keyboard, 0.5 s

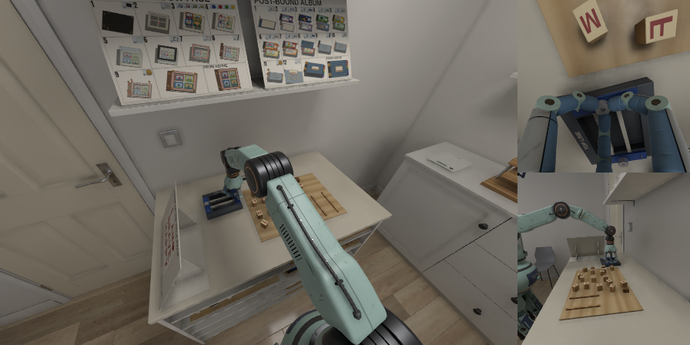R -122 691 612, 0 100 0, -40 0 -92, 15, tips 0 -16 132, 13 7 132, -13 9 132. Base. Camera 722, 0 65 76, 100 0 0

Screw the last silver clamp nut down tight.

> a1 w1 e60 x15 thumb 0 1 -2 index -2 -2 -2 middle 2 -2 -2
